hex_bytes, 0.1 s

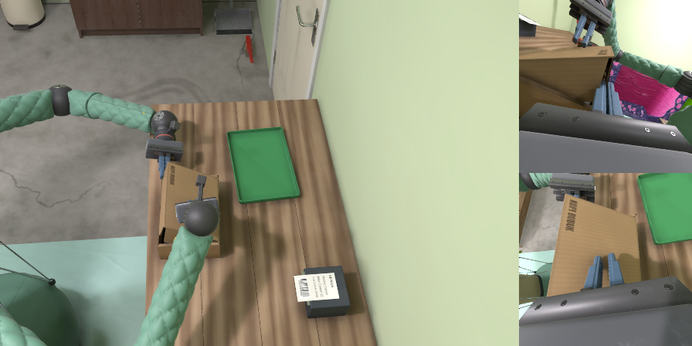R -114 1237 823, -17 71 69, 97 -1 24, 12. L -216 1269 945, 10 0 -99, -96 -25 -10, 2. Base. Camera 1382, 5 80 60, 100 -6 0

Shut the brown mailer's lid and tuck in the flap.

7E97DF8147ED80180FE317C0805808800808884F94800800800
